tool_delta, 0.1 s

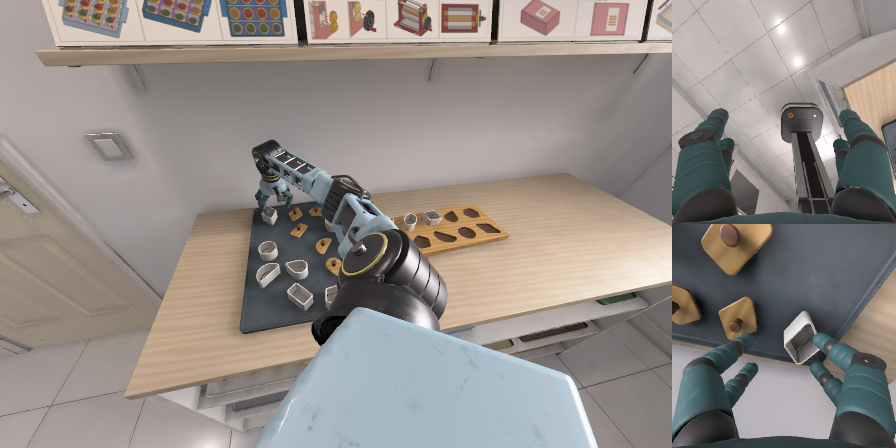R -221 501 661, -12 97 20, -88 -1 -47, 60, tips 19 -38 131, 19 38 131, -19 38 131, -19 -38 131. L -527 268 -98, 0 100 0, 34 0 94, 112, tips 19 66 131, 19 -66 131, -19 -66 131, -19 66 131. Base. Head -70 42. Camera 579, 0 67 74, 100 0 0

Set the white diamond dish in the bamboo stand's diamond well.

R484529508503495507500t500500500i500501500r500500500 L499500500500500500500 E500500
